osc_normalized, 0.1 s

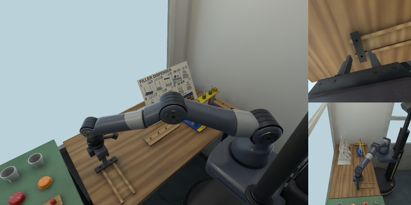R 496 517 64, 0 1 -100, -100 0 0, 50. Base. Camera -39 610 778, 62 -49 -62, -64 -77 -3

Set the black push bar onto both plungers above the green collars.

[-0.002, 0.001, -0.001, -0.001, 0.001, -0.007, 0.10, 0.000, 0.000, 0.000]
